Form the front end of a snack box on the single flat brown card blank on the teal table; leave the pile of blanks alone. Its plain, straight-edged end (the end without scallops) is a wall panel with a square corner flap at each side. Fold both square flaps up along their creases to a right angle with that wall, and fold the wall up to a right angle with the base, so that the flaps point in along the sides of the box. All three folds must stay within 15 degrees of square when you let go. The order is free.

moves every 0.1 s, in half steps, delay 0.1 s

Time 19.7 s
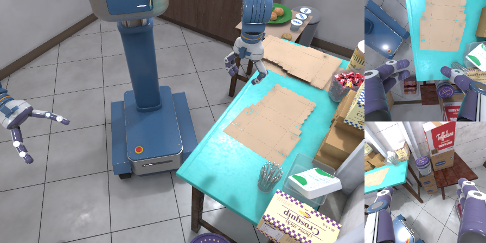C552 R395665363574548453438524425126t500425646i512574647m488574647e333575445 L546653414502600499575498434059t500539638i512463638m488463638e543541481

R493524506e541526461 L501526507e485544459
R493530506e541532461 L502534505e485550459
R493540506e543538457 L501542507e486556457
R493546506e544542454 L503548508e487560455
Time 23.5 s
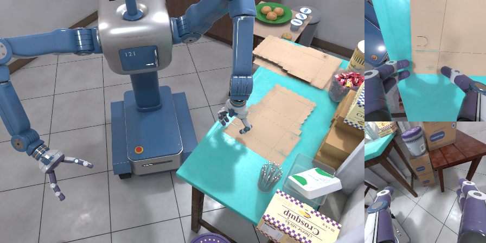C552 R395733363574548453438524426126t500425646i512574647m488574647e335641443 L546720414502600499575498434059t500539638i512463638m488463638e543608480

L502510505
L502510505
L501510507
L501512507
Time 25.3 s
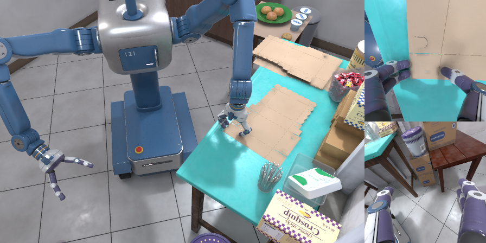C552 R395733363574548453438524426126t500425646i512574647m488574647e335641443 L547725414502600498575497434057t500538636i512464637m488464637e544610478

L503518508
L503518508t500495499i500505500m500504500
Lt500497499i500504499m500504499
L499516513500502500500
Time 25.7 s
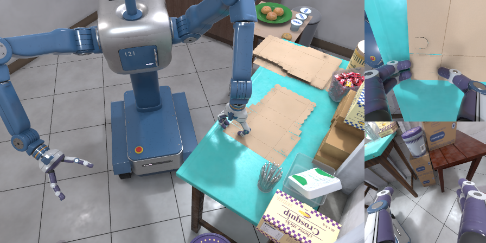C552 R395733363574548453438524425126t500425646i512574647m488574647e335641443 L546726414501600499575498434048t500532634i512467635m488467635e544611477

L496514520500506500500t500497498i500503499m500503499
L492514527501508498500
L490512533501510498500
L488512536502510501500
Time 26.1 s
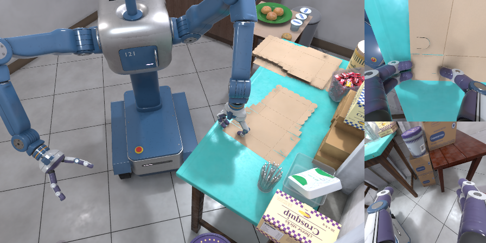C552 R395733363574548453438524425126t500425646i512574647m488574647e335641443 L546726416502600498573498431050t500536633i512469633m488469633e544610479

R496496505 L488512536502510501500
L488512536502510501500t500494499i500500501m500500501
L489512535502508501500t500493499
L498512525
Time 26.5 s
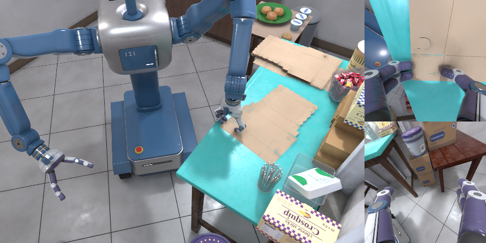C552 R395733363574548453438524425126t500425646i512574647m488574647e335641443 L543726421502600498567497426050t500537633i512470633m488470633e546609483

L506512511502502501500
L509512504
L510512502
L510514502505500504500
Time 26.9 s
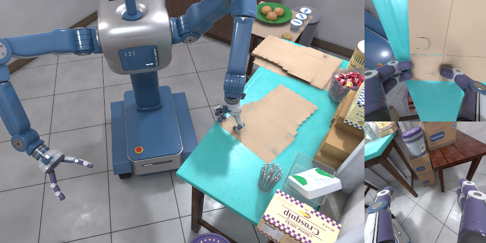C552 R395733363574548453438524425126t500425646i512574647m488574647e335641443 L543726422502600498566498425050t500535633i512468633m488468633e547610484

L510514502509500508500
L507512503513500510500
L507512505515500511500
L504510506516500513500
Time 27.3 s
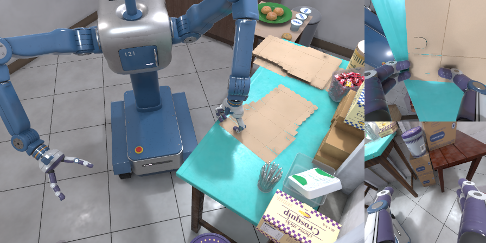C552 R395733363574548453438524426126t500425646i512574647m488574647e335641443 L544726421497600504566505425050t500532631i512465635m488465635e547611481

L504508506519500517500i500507498m500507498
L504506506522500520500t500499503i500506499m500506499
L505504504524500521500
L505502504525500522500
